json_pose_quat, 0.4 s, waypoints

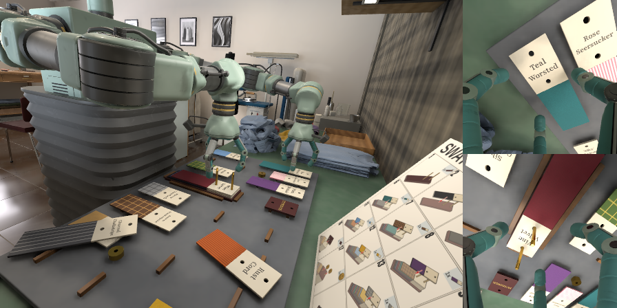R 433 23 87, 0 0 -100, -1 100 0, 91, tips 0 -55 147, 46 27 146, -46 27 146. L 605 296 53, 0 0 -100, 0 -100 0, 92, tips 0 55 147, 47 -27 146, -47 -27 147. Base. Camera 693 -481 330, -39 86 -34, 90 44 8
{"right": {"position": [0.433, 0.023, 0.087], "rotation": [0.001, -0.004, 1.000, -0.001], "gripper": 0.091, "thumb": [0.000, -0.055, 0.147], "index": [0.046, 0.027, 0.146], "middle": [-0.046, 0.027, 0.146]}, "left": {"position": [0.605, 0.296, 0.053], "rotation": [0.001, 1.000, -0.001, -0.001], "gripper": 0.092, "thumb": [0.000, 0.055, 0.147], "index": [0.047, -0.027, 0.146], "middle": [-0.047, -0.027, 0.147]}, "base": [0.000, 0.000, 0.000]}

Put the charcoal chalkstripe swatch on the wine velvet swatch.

{"right": {"position": [0.414, -0.030, 0.107], "rotation": [0.000, -0.077, 0.997, 0.001], "gripper": 0.092}, "left": {"position": [0.605, 0.297, 0.053], "gripper": 0.093, "thumb": [0.000, 0.056, 0.147], "index": [0.047, -0.028, 0.146], "middle": [-0.047, -0.028, 0.147]}, "base": [0.001, 0.000, 0.000]}
